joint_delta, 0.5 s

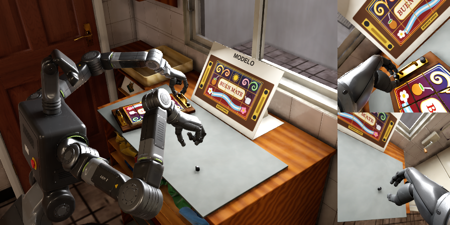R joints 145 81 -94 123 -96 100 -124, 409 -378 1034, 0 0 -100, 95 -33 0, 29, tips 15 25 124, 24 69 125, 6 69 125, -10 40 66, -21 39 59. L joints 113 22 -91 73 75 -68 43, 675 69 933, 0 0 -100, -98 20 0, 21, tips 14 -29 124, 23 -65 126, 6 -65 125, -10 -42 58, -22 -41 52. Torso joints 163. Base. Camera -168 -1196 1811, 44 71 -54, 83 -56 -7

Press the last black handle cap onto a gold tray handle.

R486510491511486483503502t500500500i500501500m500501500r500500500l500500500 L520500489498518495501508t500504500i500496500m501496501r500501507l501502506 B500500500
